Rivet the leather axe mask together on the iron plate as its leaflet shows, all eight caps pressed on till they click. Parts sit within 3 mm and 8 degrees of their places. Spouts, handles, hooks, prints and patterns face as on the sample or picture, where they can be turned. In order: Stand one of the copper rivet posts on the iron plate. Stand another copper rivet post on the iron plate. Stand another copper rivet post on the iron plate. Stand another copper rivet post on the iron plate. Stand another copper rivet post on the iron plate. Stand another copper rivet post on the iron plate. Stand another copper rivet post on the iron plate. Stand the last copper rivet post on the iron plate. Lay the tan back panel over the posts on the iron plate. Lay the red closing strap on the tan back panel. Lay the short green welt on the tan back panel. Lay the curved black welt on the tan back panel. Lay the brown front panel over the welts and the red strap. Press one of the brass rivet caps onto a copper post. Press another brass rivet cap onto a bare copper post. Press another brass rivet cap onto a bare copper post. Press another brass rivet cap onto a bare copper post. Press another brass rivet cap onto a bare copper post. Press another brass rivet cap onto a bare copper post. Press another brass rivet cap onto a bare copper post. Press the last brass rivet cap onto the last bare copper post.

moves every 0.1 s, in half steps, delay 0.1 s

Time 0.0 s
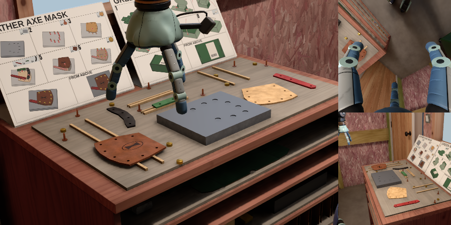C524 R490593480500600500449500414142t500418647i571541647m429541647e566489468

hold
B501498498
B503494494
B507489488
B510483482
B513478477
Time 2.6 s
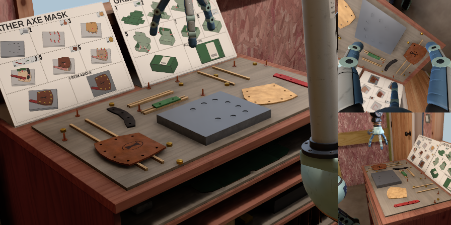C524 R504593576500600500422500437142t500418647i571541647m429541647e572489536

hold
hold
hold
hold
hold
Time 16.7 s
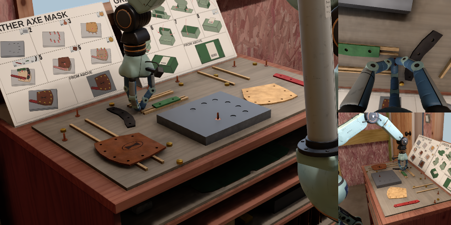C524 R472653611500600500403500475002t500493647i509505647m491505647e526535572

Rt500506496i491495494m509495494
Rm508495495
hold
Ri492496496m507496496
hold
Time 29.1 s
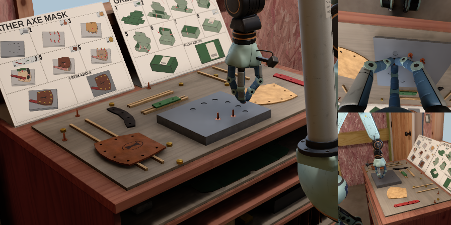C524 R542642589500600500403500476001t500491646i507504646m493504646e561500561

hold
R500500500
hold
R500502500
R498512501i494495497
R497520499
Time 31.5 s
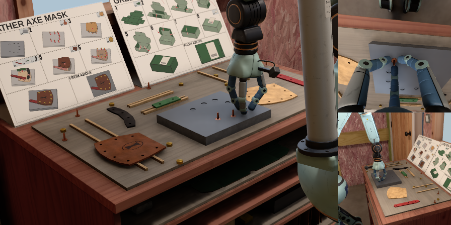C524 R543648588500600500403500476018t500483646i515508647m485508647e558503565

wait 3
R500490500
R499480503
R485476515500506500500
R467476531500512500500
R451482549500518500500
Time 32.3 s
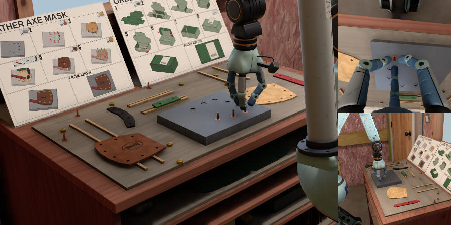C524 R542645589500600500403500477018t500483646i515508647m485508647e560501563

R440490559500524500500
R433496567500528500500
R430498570500528500500
R430498570500528500500
R430500570501528502500
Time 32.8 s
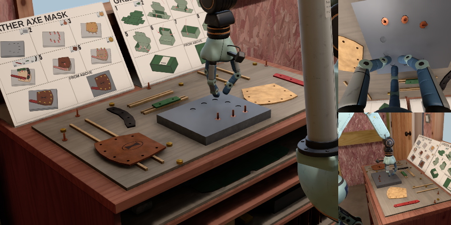C524 R525642606500600500400500500018t500483646i515508647m485508647e554507568

R430502570501528502500
R429502569501528502500
R429502569503528501500
R429504569502528499500
R431504570500528500500
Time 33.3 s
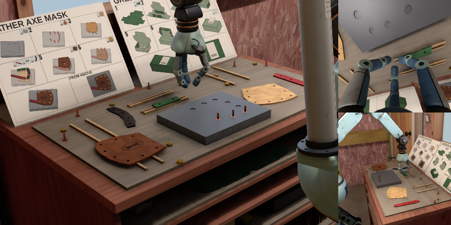C524 R506642625500600500403500526018t500483646i515508647m485508647e545519576

R430506570501528502500
R430506570501528502500
R431508568501528502500
R437508563503526501500
R445510555503522501500
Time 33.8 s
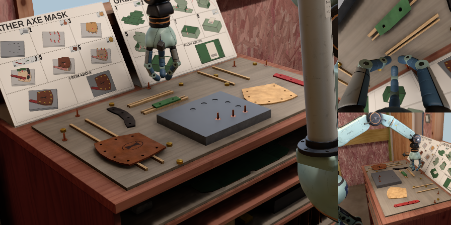C524 R487643644501600499414501551018t500483646i515508647m485508647e536540586

R460510538503516501500
R473510524501510502500
R486504514
hold
R500500500503500501500
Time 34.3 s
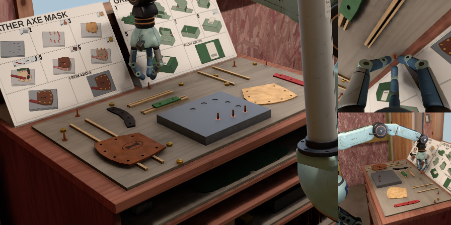C524 R478646653501600499422501562018t500483646i515508647m485508647e531558590

hold
hold
R499514503
R499526503
R501530502
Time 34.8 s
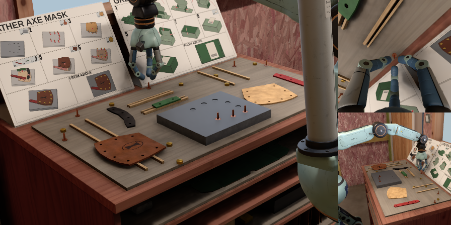C524 R478647653500600500422500562018t500483646i515508647m485508647e531558590

R501524502
R500518500
R500512500
R500506500
hold
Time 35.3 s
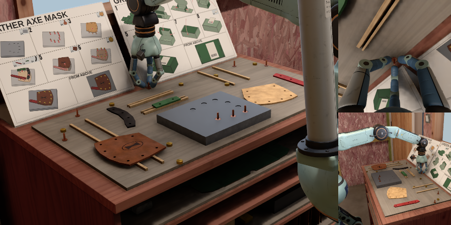C524 R478653654500600500422500562018t500483646i515508647m485508647e531562591

Rt500504500i495498500m504498500
hold
Rt500504500i495497500m504498500
Rt500504501i495497500m505497500
Rt500504501i495497500
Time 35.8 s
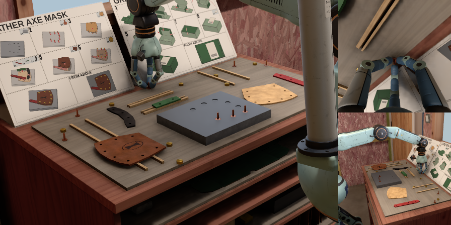C524 R478653654500600500422500562010t500487646i511506647m488507647e531562591

Rt500505500i495497500m505497500
Rt500506500i495497500m505497500
Rt500502499i497498499m502499499
Rt500505497i493496495m506496496
Rt500507495i490494492m509495493
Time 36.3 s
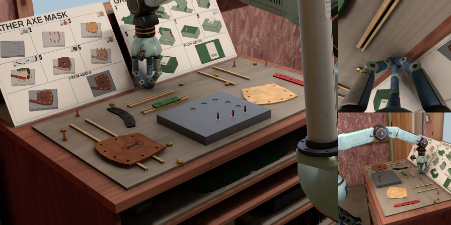C524 R478653654500600500422500562002t500491648i507504648m492505648e531562591

Ri491495494
hold
Rm508495495
hold
hold
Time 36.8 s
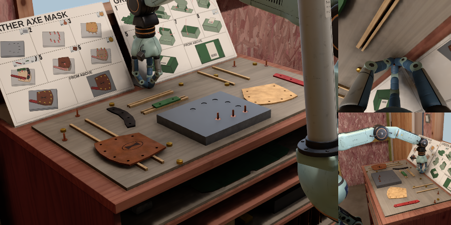C524 R478653654500600500422500562000t500491646i506504647m493504646e531562591

R501496497
R505492496
R512488488
R524484479
R537482465
